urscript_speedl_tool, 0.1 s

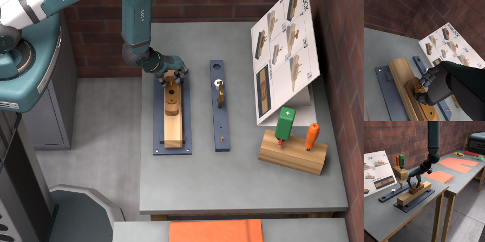R -33 1485 1188, 0 100 0, 88 0 47, 25, tips 15 27 125, 24 67 126, 6 67 125. Camera 1603, 0 82 57, 100 0 0

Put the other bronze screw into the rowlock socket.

speedl(in_tool([-0.011, 0.001, -0.064, 0.00, 0.00, 0.00]), a=5)
rq_move(188)
set_thumb([0.000, 0.000, 0.000])
set_index([0.000, 0.000, 0.000])
set_middle([0.000, 0.000, 0.000])
